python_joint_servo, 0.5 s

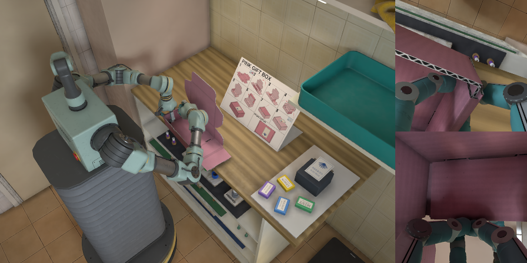R joints 36 17 -45 91 87 -61 -81, 535 79 878, 23 85 -47, -77 46 44, 1, tips 0 5 138, -4 12 145, -9 0 148. L joints 58 26 -71 103 105 -123 74, 456 99 832, 0 0 -100, -77 64 0, 6, tips 0 10 142, 13 -7 144, -8 -2 142. Torso joints 387. Base. Camera -184 -1024 2191, 38 53 -76, 77 -63 -5
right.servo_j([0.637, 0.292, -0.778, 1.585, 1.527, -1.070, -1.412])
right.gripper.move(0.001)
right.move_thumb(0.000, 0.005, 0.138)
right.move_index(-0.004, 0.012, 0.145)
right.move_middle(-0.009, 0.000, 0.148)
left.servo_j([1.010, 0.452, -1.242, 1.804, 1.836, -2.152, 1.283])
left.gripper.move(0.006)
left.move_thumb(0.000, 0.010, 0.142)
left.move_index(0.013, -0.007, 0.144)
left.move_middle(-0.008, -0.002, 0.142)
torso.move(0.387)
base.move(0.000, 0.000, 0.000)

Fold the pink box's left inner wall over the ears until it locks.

right.servo_j([0.626, 0.286, -0.787, 1.562, 1.523, -1.072, -1.430])
right.gripper.move(0.032)
right.move_thumb(0.000, 0.012, 0.134)
right.move_index(-0.026, -0.015, 0.121)
right.move_middle(0.026, -0.015, 0.121)
left.servo_j([1.006, 0.450, -1.241, 1.795, 1.831, -2.150, 1.274])
left.gripper.move(0.000)
left.move_thumb(0.001, -0.001, 0.136)
left.move_index(-0.012, 0.008, 0.125)
left.move_middle(0.009, -0.002, 0.133)
